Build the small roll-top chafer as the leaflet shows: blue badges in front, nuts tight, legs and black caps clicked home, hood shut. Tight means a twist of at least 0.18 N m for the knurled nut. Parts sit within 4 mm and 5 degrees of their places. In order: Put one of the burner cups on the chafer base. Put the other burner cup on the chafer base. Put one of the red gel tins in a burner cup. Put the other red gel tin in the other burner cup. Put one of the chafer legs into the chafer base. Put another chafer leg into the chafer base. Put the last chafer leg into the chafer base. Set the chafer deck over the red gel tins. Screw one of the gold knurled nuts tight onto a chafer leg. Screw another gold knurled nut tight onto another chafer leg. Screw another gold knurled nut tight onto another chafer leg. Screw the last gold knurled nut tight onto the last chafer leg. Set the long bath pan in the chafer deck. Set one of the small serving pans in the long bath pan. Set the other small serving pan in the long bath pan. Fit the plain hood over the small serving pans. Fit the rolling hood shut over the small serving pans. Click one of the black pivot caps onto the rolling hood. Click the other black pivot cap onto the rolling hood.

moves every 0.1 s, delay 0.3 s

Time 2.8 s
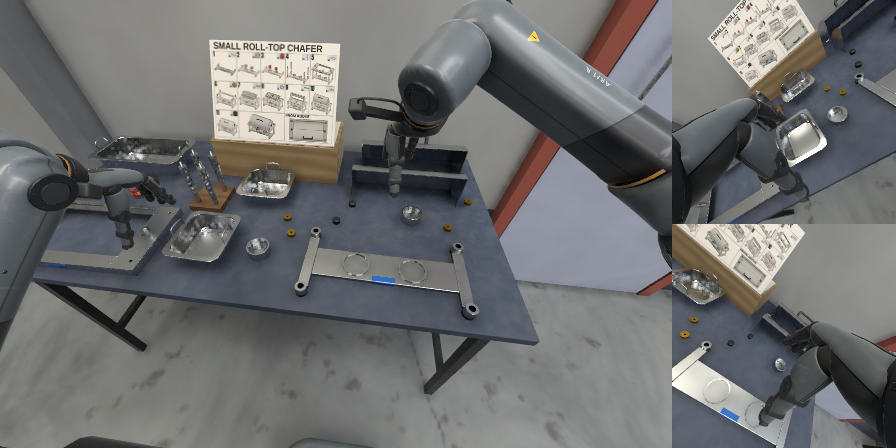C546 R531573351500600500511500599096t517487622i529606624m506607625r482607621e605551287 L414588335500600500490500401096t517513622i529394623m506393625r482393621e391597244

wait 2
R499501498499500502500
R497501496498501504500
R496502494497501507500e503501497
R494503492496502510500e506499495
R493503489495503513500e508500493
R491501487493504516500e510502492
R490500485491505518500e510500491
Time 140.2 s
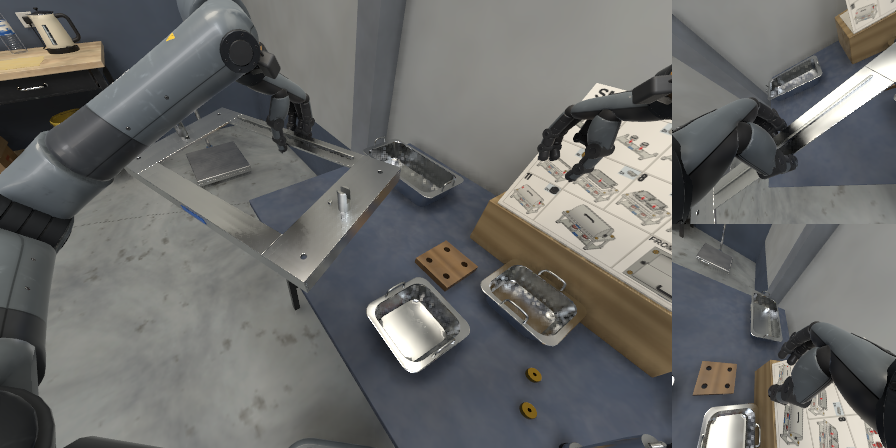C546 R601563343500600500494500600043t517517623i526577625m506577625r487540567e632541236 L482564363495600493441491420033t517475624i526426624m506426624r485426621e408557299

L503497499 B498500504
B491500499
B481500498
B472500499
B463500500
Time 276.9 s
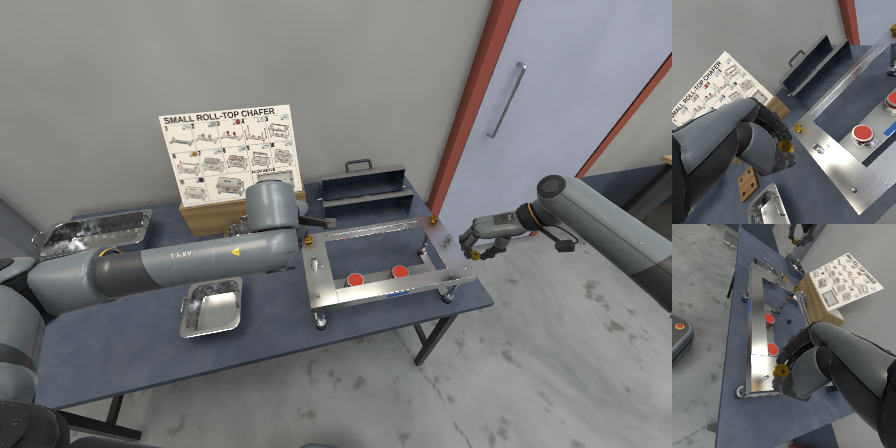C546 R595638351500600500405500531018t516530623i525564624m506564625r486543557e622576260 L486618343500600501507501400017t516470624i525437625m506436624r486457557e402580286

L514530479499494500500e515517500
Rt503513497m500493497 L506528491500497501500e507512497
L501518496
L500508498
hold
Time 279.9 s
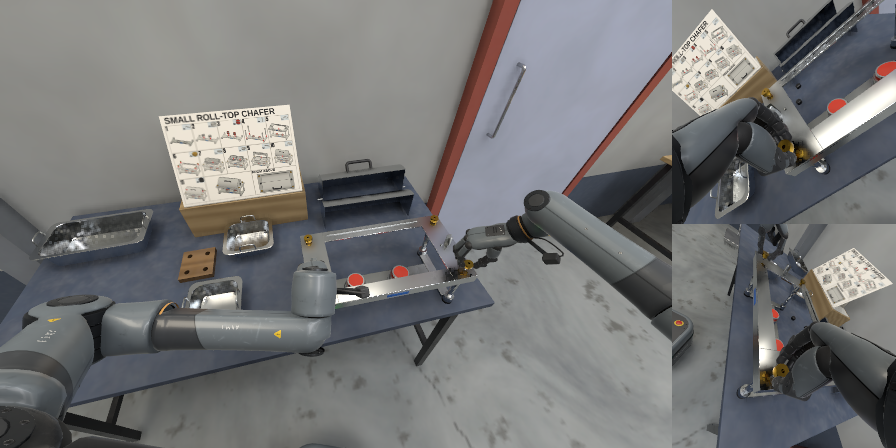C546 R594647350500600500405500531018t516530623i525564624m506564624r486543557e620579260 L494646330500600500521500402017t517470624i525436625m506436624r486457557e411595283

hold
Lt501486496
hold
R501500500
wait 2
R501500499t502512496i500494499m500494498 L500501500t501489497i500506498m500505498
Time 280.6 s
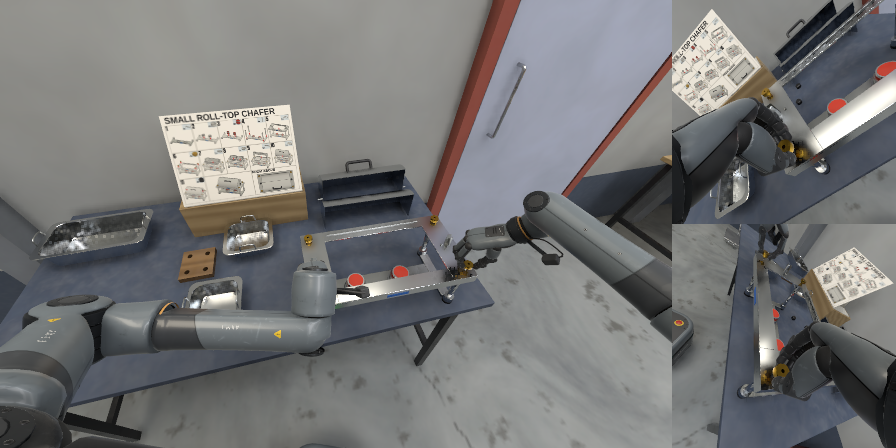C546 R594647350500600500405500531018t516530623i525564624m506564624r486543557e620579260 L494646330500600500521500402017t517470624i525436625m506436624r486457557e411595283

R501501499500503500500t502510497i500495499m500495498 L500501500500503500500t500496499i500502499m500502499
R501502500500521500500t502509498i500495499 L500501499500521500500t500501500i500499500m500499500e482482499
R502502500500540499500t501508498m500495498 L499501498500540500500t500499500i500501500m500501500
R502500499500545499500 L499500497500545500500t500499500i500501500m500501500
R501499499501542500500t500507498e510498475 L499500497499542500500
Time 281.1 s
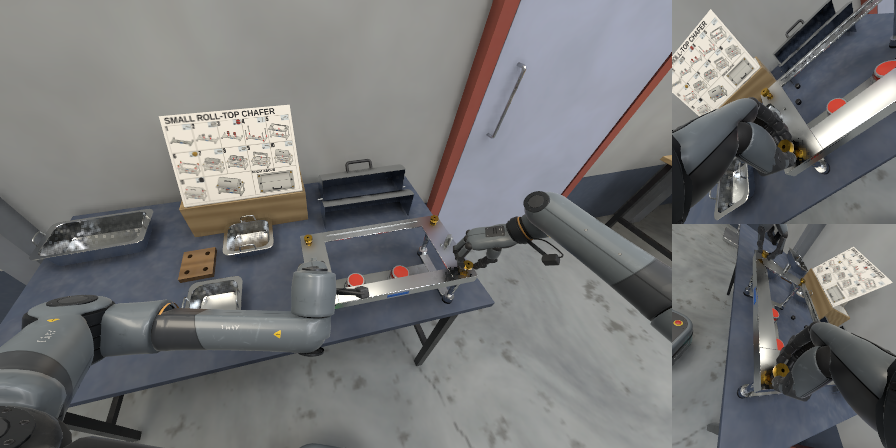C546 R594647351500600500407500537018t517530623i525565625m506564624r486543557e622579257 L494646330500600500515500401019t516470624i525436625m506435624r486457557e407592283

R501501500501541501500t500506498e501517474 L500501498499542500500
R501501500501542501500e493531477 L500502498499542500500i500504499
R502501500501543500500 L499502498499543500500m500502499
R502501500501539500500t500509497i500494498m500496499 L498502498499539499500i500504499
R502501500501533500500t500511497i500493498m500496499 L497501499499532499500m500503499
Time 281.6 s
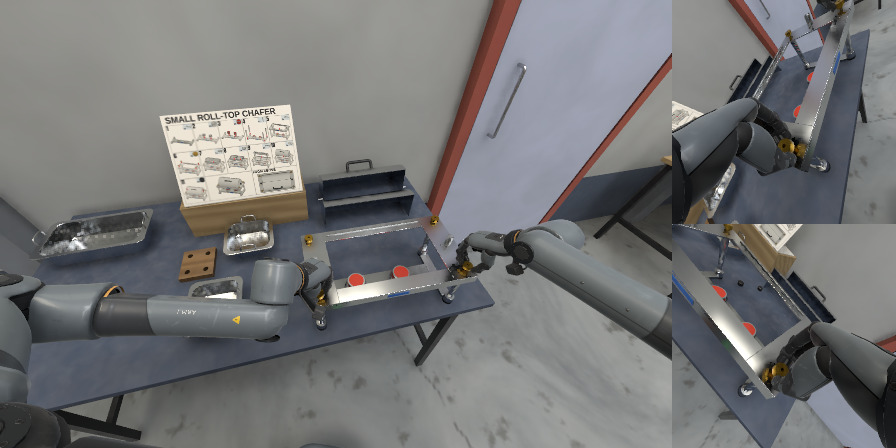C546 R594648350500600499462501593018t517530623i525566625m506563624r486543557e625584243 L494647329499600501438500421020t516470624i525434625m506434625r486457557e396573282

R502501500500529500500t501512497i500493498 L498501500499527500500i500504499m500504499
R503501500500527499500t501514496i500492498m500496498 L497502500499526501500
R503502500500527499500t500507498i500496499m500498499 L496502501499526501500t500504500i500499500m500499500e518473520
R503502500499527500500t500499500i500501500m500501500 L497502502499526501500m500499500e513492513
R502502500499526500500 L498502501499526501500i500499499m500499499e507512506
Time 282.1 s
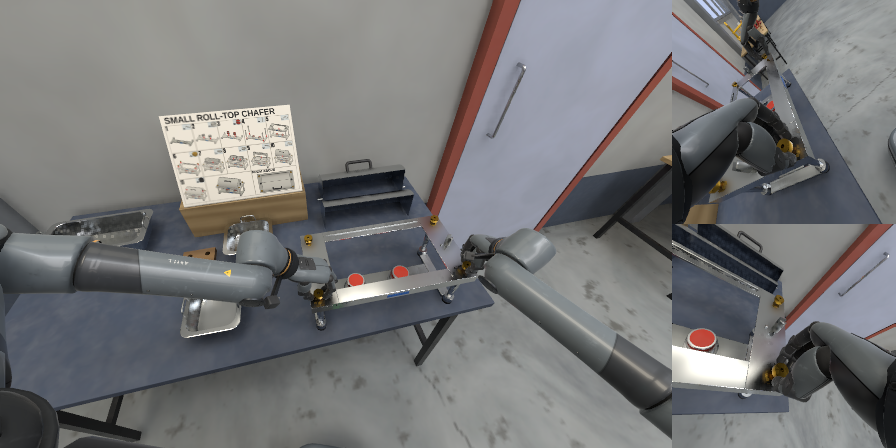C546 R594648351499600500527500596017t517530623i525565624m506562624r486543557e617597241 L494647329500600501403501475019t516470624i525435625m506434624r486457557e400555292

R501502500499527499500t500499500i500502500m500503501 L499502500499527501500i500501499e505523503
L499501499m500500499
R498500501500491499500i500501500m500502500 L500500499499491501500e496502496
R499500500500473500500 L499500499500473501500
R500499498500467500500 L500500498500468500500m500501500e485504485
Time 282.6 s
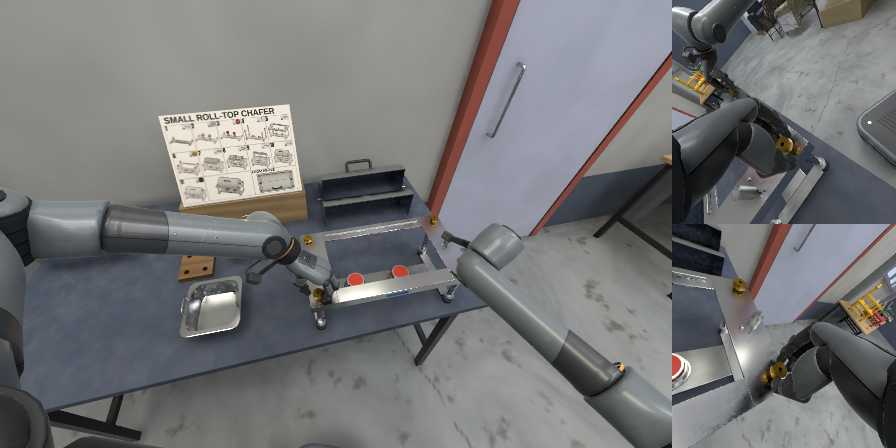C546 R594649350500600500569500572022t517526623i525567624m506564624r486543557e609604247 L493647329501600501403500523026t516474624i525432624m506431624r486457557e404558295

R499499499501467500500 L502500498500468499500
R499500501500467500500 L502500499501468499500i500501500m500502500e483531475
R498499501500467500500 L502499500501468499500m500502500
R498498500500464501500i500499500 L502500499501463499500m500502500
R499499499500459501500 L502500499501459499500
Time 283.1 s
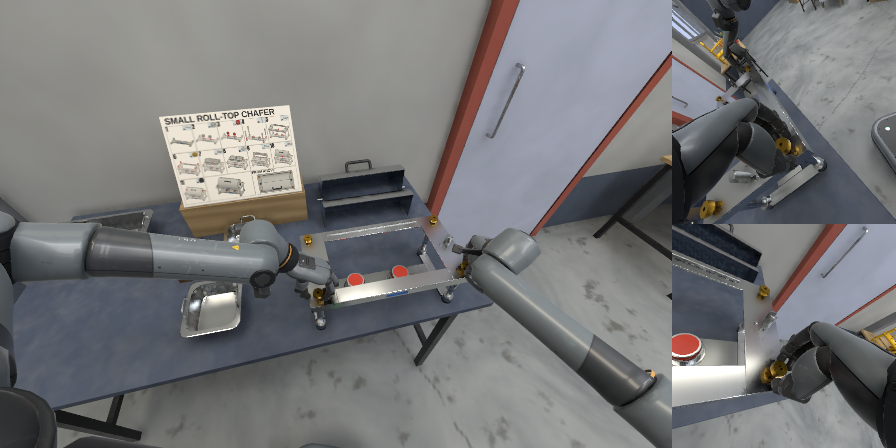C546 R594649351500600500526500597023t517527623i525568625m506565624r486543557e618596241 L493648329499600499403499475026t516474624i525433624m506430624r486457557e396564287

R501499499500457500500 L502499500501457499500i500500501
R502499499501458500500 L502499501502457499500
R500499500500460501500i500497499 L502499501502459500500
R499499499500457501500t500500501i500498500m500501501r500497510 L502499500501457500500t501498499i500502499m500501500r500503510e527537500
R499499499500453501500t500506499i500494499m500498500r500497509 L502499500501454500500t501491498i500505499m500503499r500503509
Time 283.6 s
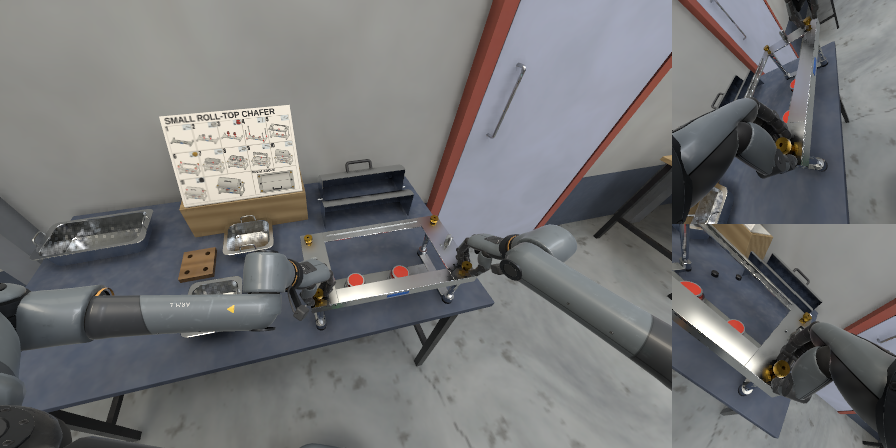C546 R594649350501600499454501589024t517527623i526570625m506565624r486543557e625581246 L493648329500600499446499416026t516474624i525432625m506431624r486457557e397586277

R499499499500466501500t501516496i499490498m500492498r500499505 L502499500502467500500t502481494i499510497m500507497r500501504
R499499499500504500500t503525491i499485496m500487495r500500497 L501499499501504500500t503473490i499515495m500512495r500500497
R500499498499536499500t502519494i499488497m500490496r500500497 L499499498500535500500t503475490m500512495r500500497e472470501
R499499497500546500500t502519493i499486496m500490496r500500497e514496468 L498499497500545500500m500511496r500500497
R498499498500545501500t503518494r500500497e504514469 L498499498500545500500i499513496r500500497
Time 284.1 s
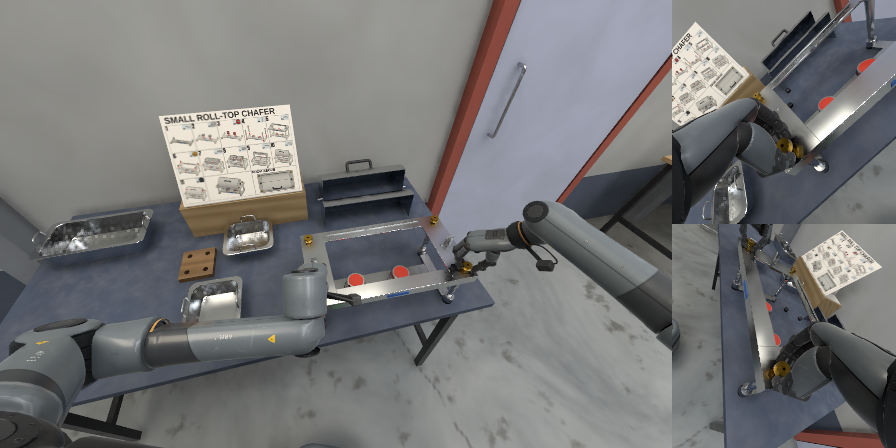C546 R594649350500600500408500540018t517531623i525568625m506565624r487540565e620581257 L493648329500600500510500401018t517469622i525435624m506433624r487460565e409600276

R499500499500543501500t503516495i499487497m500491497e495528473 L498499499499544500500t503477492
R499499500501544500500t503514496i499489497m500492497r500501497 L498499499499544499500t502478492r500499497
R499499500501544500500t502512496i499490497m500494497 L498500499499543499500t502480492i499513496m500511496
R500499501501540500500t502510497i499491498m500495498r500501498 L498500500499539499500t502482494i499512497m500510497
R500499501501536499500t501509498i499492498m500496499r500501499 L498500501499535499500t502484495i499511497m500509497r500499499
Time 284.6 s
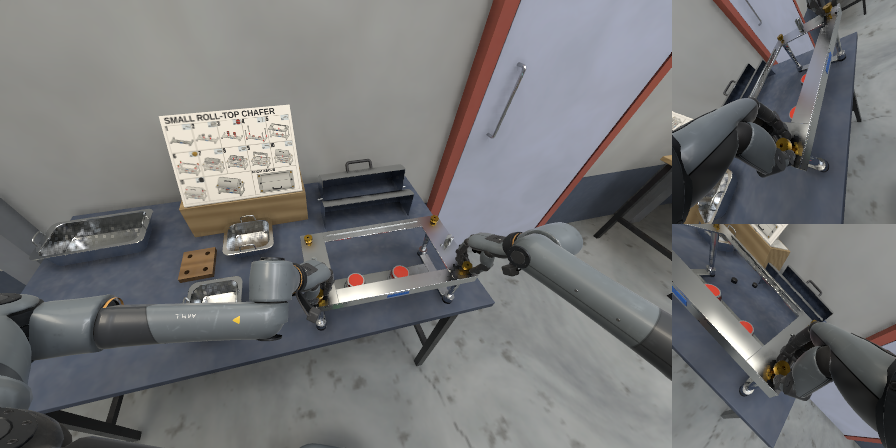C546 R594649350500600498469501595016t517533623i525567625m506563624r487540559e623589241 L493647329499600500432499427016t517467622i525435624m506433623r487460559e394577279

R501499501501535499500t501509497m500497499r500501499 L498500502500533500500t501486495i499510497
R501500501501534500500i499493498r500501499 L497500502500533501500t501487495i499509497m500508497r500499499
R501500501500534500500t501508497i500494498m500498499 L498500502499534501500t501488496m500507498e515496516
R501500502500533499500t501510497 L498500501499533501500t501486495i499510497m500509497e513513510
R501500501500523499500t501513496i499494498 L499500501499524500500t501483494i499512496m500510496
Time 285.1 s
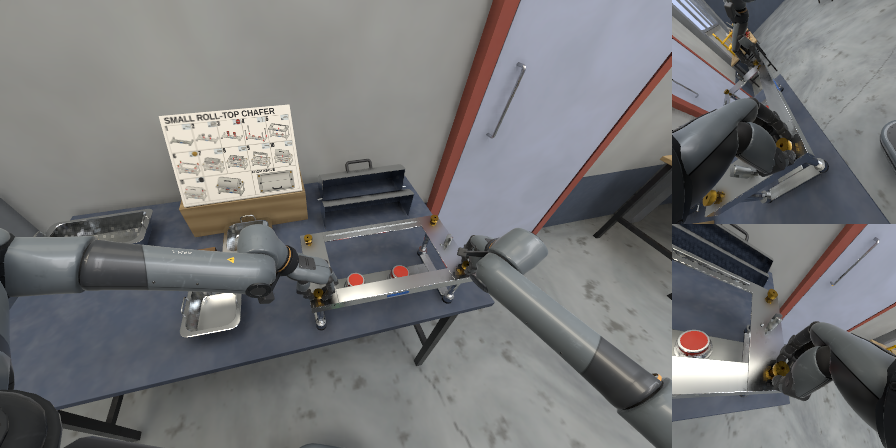C546 R594649350499600500541500591017t517531623i525566625m506562624r486542557e612603243 L493647329500600501401500489017t517467622i525434624m506433624r486458557e400559292

R501500501500510499500t502518495i499493498m500497499 Lt502482494m500511496
Rt503520494i499492498m500496499
hold
Rt503517495m500497499 Li499512497
R502500501500491500500t501509498i500496499m500499499 L499500500500492500500t501491497i500506498m500506498
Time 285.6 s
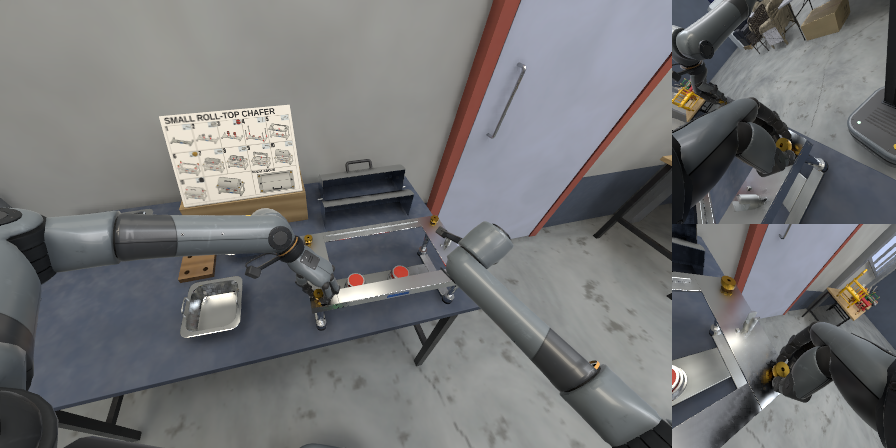C546 R594649351500600500574500567017t516530623i525565624m506561623r486543556e605608248 L493648329500600500404500529017t517467622i525435624m506433624r486457556e404563294

R502499501500476500500t500500499i500500499m500501500 L500500500500477500500t500500499i500501500m500501500
R501499501500466500500t500499500i500501500 L500500499500467500500t500501500i500499500m500499500
R500499500500465500500t500499500i500502500m500502500 L501500498500466500500t500501500i500499500m500499500e484507482
R498499501501468500500t500499500m500502500 L502500499500470499500
R497499501501471500500 L503500499501472499500
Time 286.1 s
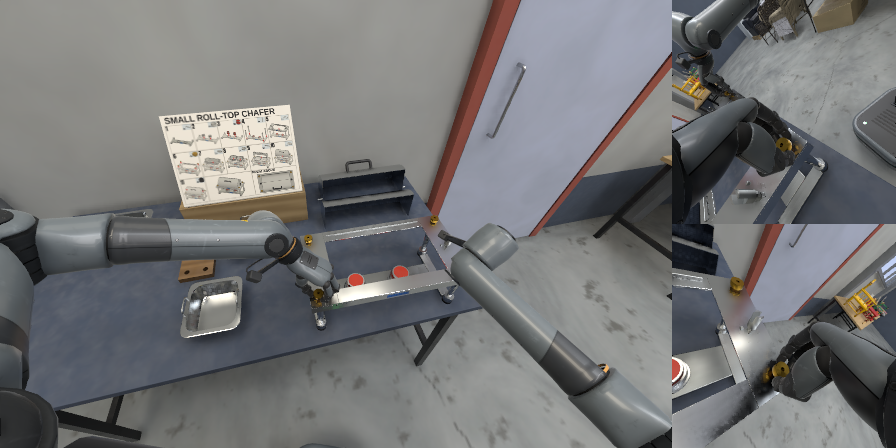C546 R594649351500600500557500582019t516529623i525566624m506561623r486543556e611604243 L493648329500600500400500507019t517468622i525433624m506432624r486457556e400561291

R498499500500472500500m500501500 L503500499501472499500t501499500
R499499500500468500500 L504500498501469499500
R500500500500461501500i500499500 L504500499501462500500
R500500499500457501500 L504499499501456499500
R501499499500457500500i500498500 L503499501501456499500
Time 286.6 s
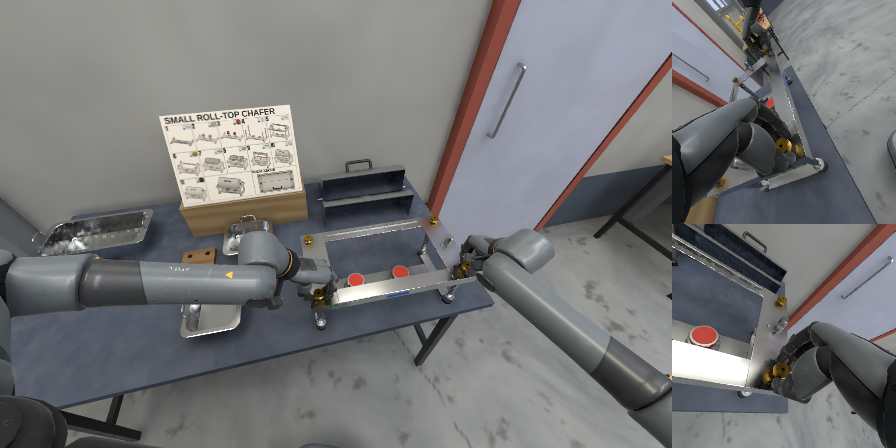C546 R594649351501600500502500600022t516527623i525568624m506564623r486543556e620594240 L494648329499600500412499452021t517469623i525433624m506431624r486457556e395574281

R500499500500458500500 L502499501501457500500e521537495
R500499500500456501500t501500501i500501500m500502501r500497511 L502499501501455500500t500503501i500503501m500499501r500502511
R500499499500452501500t501506499i500497499m500499500r500498510 L503498501502452500500t501493498i500503499m500504499r500502509
R499499499500468501500t502516496i499492498m500493498r500499505 L502498500502468500500t502481494i499509497m500510497r500501504
R499499500500509500500t503525491i499487496m500487495r500500497 L501499499501509500500t503473490i499512496m500514495r500500497e493492502
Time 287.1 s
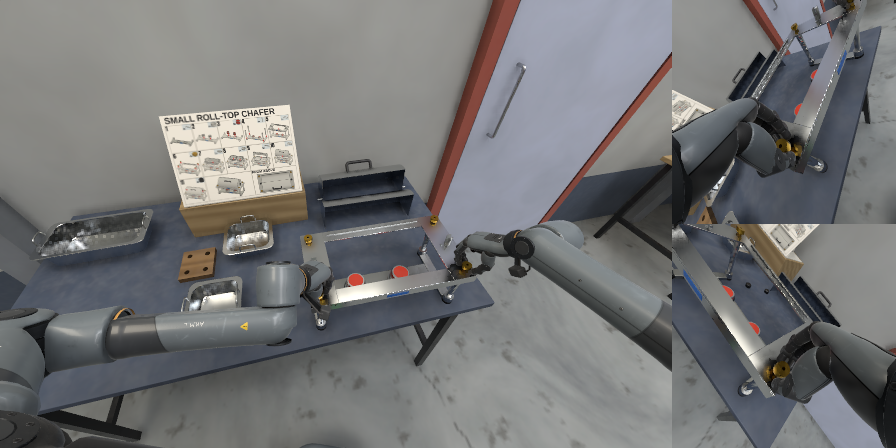C546 R594649350501600500429501571022t516528623i525568624m506565624r486543557e623583251 L494648329500600499474499403021t517469623i525433624m506430624r486457557e404596275

R500499499499540499500t502525491i499488497m500488495r500500497 L499500498500539500500t502478491r500500497
R498499498500547500500i499487496m500488495r500500497e510505466 L498499498500547500500t502478492i499508498r500500497
R498500500501545501500t502522491r500500497e498525468 L498500499500546500500t502479492r500500497
R499500501501545501500t503519493i499488497m500488496e489534474 L499500500499546500500t501481493i499508498
R500499501501546500500t503517494i499491498m500490496r500501497 L499500500499545500500t501484494i500506498m500510496r500499497
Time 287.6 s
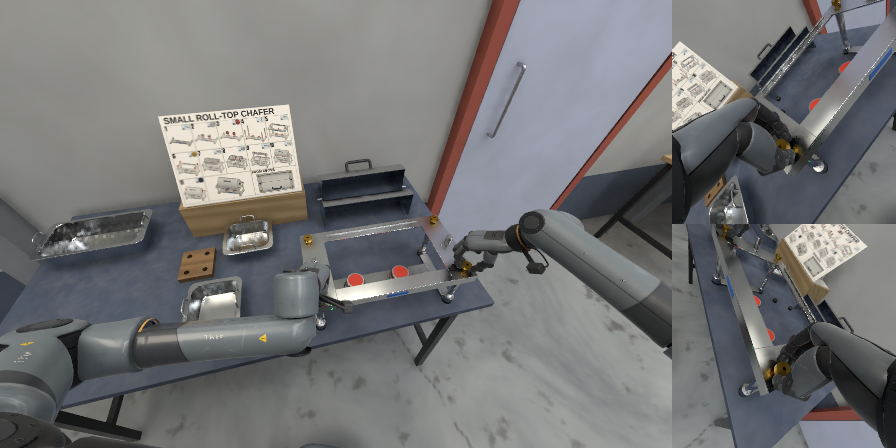C546 R594649350501600499431502572016t517533622i525566624m506564624r487540562e624583248 L494648329500600500473500404014t518465622i525438623m506432624r487459562e400591276

R499499501501544500500t502515495m500491497 L498500501499543499500t501486495i500504499m500509497
R500500501501539500500t501513496i499492498m500493497r500501498 L498500502499539499500t501488496i500503499m500507498
R500500502500537500500t501511496i499493498r500501499 L499500503499535499500t500489496i500502499r500499499
R501500501500536499500t501506498i500496499m500496499 L499500504499534500500t500494499i500502500m500504499
R501500501500535499500t500501500i500499500m500499500r500500501 L499501504500535501500t500499500i500501500m500501500r500500501
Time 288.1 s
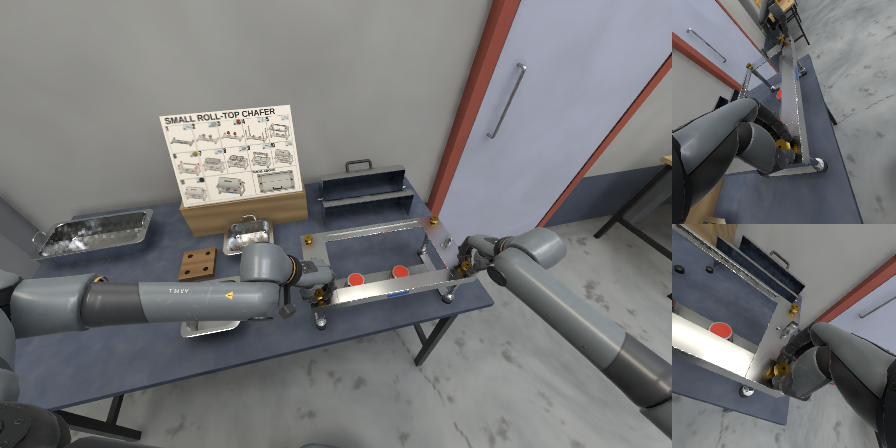C546 R594649350499600500507500600016t517532623i525566624m506564624r487541558e616600240 L494648329499600500410499457014t518466622i525438624m506432624r487458557e396569284

R501500502500535500500t499500500i500501500m500501500r500499501 L500501503500535500500t499500500i500500499m500499500r500501501e516504515
R501500501500524499500t499500500i500502500m500502500 L501500502499524500500t499501500i500499500m500498500e509514506
R500501501500495499500t500500499i500503500m500503500 L502500502499495500500t499501500i500499500m500498500
R500500500500471500500i500502500 L502500501500472500500
R501499499500462500500i500499500 L503500498500464499500t499500499e483512479
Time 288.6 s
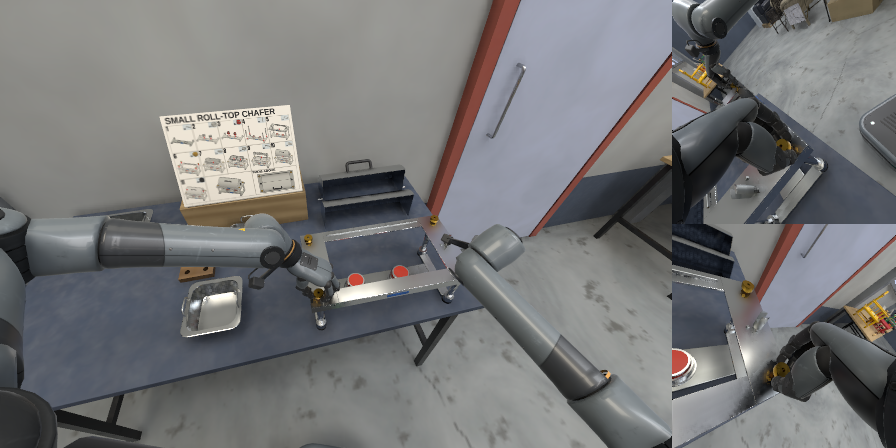C546 R593649351499600500567500574020t517529623i525567624m506564624r487541558e603610246 L493647329500600501402500520018t519468623i525436623m506431624r487458558e402563293

R501500499500462500500 L504500498500463499500t499500499e483533471
R499499501501461500500e526474491 L504500499500463499500m500502500e488546466
R498499500501459500500 L503500500501461499500t500498499m500503500e495547468
R499499499501457501500 L503499499502457500500m500503500
R501499499500455501500 L504499499502455500500m500502500
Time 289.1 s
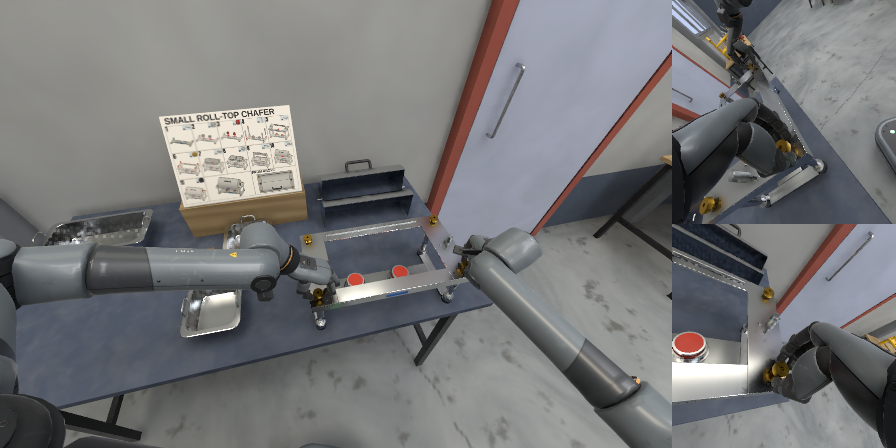C546 R594649351500600499519501598022t517528622i525568625m506567624r487541558e615600240 L493648329499600499405499467021t517470623i525435624m506429624r487459558e395575281

R503499500500454500500 L503499500501455500500t500498500
R501499500500454500500t500497501i500501500m500501500r500499505 L502499501501454500500t500504501i500498501m500501500r500501504
R500499500500452501500i500499500m500500501r500499509 L501500502501452500500t500503501r500501509
R499498500501450501500t501506499i500494499m500496499r500500506 L501500500501450500500t501491498i500504499m500507498r500501506e544538499
R498497500501461502500t502518495i499489497m500491496r500501500 L502499499501462501500t502479494i499511497m500512496r500499500
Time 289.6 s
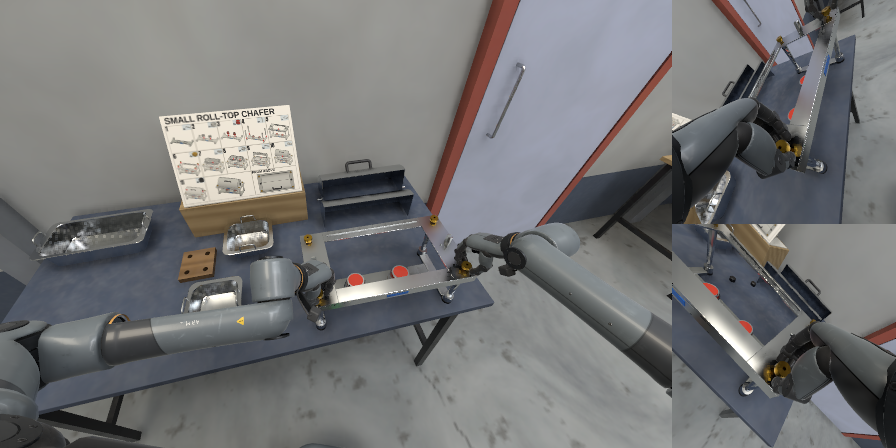C546 R594649350502600499440502580023t517529622i526569625m506567624r487541558e623585248 L494647329500600499460499408020t517469622i525435624m506431625r487459558e402599270

R499498500500482502500t503527490i499485495m500486494r500500497 L503499499501483501500t503475490i499513495m500514494r500500497
Rt502524491i499488496r500500497 Lt503477491i499511496m500514494r500500497
Rt502524491i499487496m500488495r500500497 Lm500515494r500500497
Rr500500497 Lt502479492i499510497
Rt502523491 Lt502480493i499509498r500500497
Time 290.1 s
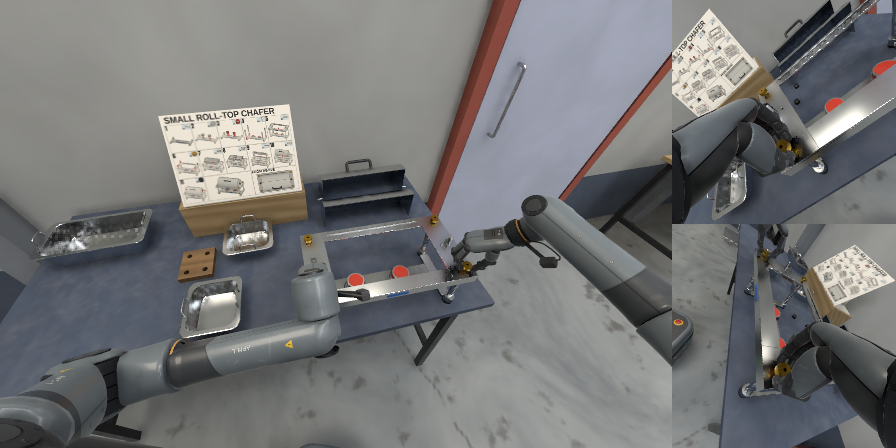C546 R594649350499600500405500530016t518532622i525565624m506565623r487540563e618585259 L494648329500600500522500402016t517467622i525438623m506432624r487459562e416610269

R499498500500503500500t502521492i499489497m500490496r500501497 L500499498500504500500t502482494i499508498m500513495r500499497
R500499500500522499500t502519493i499490497m500490497 L500499498499522500500t502484495i499507498m500512496
R500499499500542499500t502518494i499491497m500491497r500501498 L499500498499541500500t502487496i500506498m500510497
R499499499501548500500t501517494m500492497r500501498e510510461 L499500498500548500500t502488497i500504499m500509497r500499499e459461504
R499500500501547501500t501515495i499492498e496528465 L499500498499548500500t502489497
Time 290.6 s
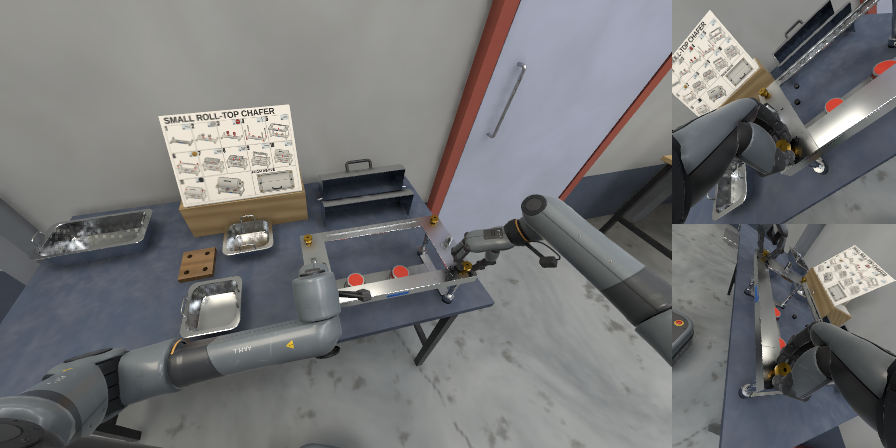C546 R594649350500600499407500537016t517532622i525565624m506564623r487541559e619585256 L494648329500600500514500401016t517467622i525437624m506432625r487459558e412608269

R500500501501547501500m500492497r500501499e488533472 L499501499499548500500t501490497i500503499
R500500501500549500500t502514495 L498501500499549499500
R501500501500548500500t502514496 L497501501499547499500t501491497m500507497
R501500501501545500500m500493497 L498501502499543500500t500490497m500508498
R501500501500542499500t501512496i500493498 L498501503499540500500
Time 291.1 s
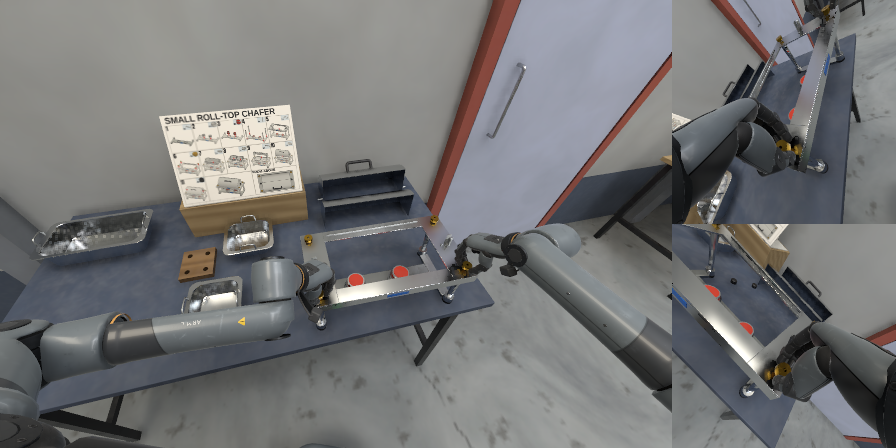C546 R593649350500600499471501596017t517532622i525565624m506565624r486543556e618597240 L494648329499600500430499428015t518467623i525439624m506433624r486458556e395584276

R502500501499541499500t500506498i500497499m500497499 L498501503499539500500t499495499i500501500m500503499e513478525
R502500501500541499500t499500500i500501500m500501500 L498501503499539501500t499500500i500499500m500499500
R502500501500535499500t500499500i500501500 L499501503499534501500t499501500m500498500
R502500501499505499500t500499500i500502500m500502500 L501501502499506500500t499502500i500499500m500498500
R501501500499474499500 L502500501500475500500i500499500
